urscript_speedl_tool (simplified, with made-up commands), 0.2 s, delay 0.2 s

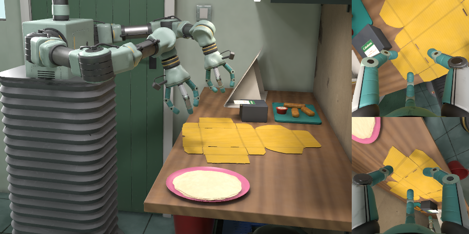R 45 393 1484, 35 94 -2, -17 8 98, 69, tips 0 -49 147, 34 19 147, -34 19 147. L 199 387 1796, 36 93 -8, -14 -4 -99, 69, tips 0 49 147, 34 -20 147, -34 -20 147. Base. Camera 558, 0 28 96, 100 -2 0

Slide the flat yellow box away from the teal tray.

right: speedl(in_tool([-0.107, -0.062, 0.110, 0.04, -0.39, -0.39]), a=5)
right: rq_move(169)
right: set_thumb([0.000, 0.011, -0.002])
right: set_index([-0.016, -0.009, -0.002])
right: set_middle([0.016, -0.009, -0.002])
left: speedl(in_tool([0.059, 0.034, 0.109, -0.04, 0.38, -0.06]), a=5)
left: rq_move(178)
left: set_thumb([0.000, -0.036, 0.000])
left: set_index([0.000, 0.000, 0.000])
left: set_middle([0.000, 0.000, 0.000])
set_base([0.000, 0.000, 0.00])
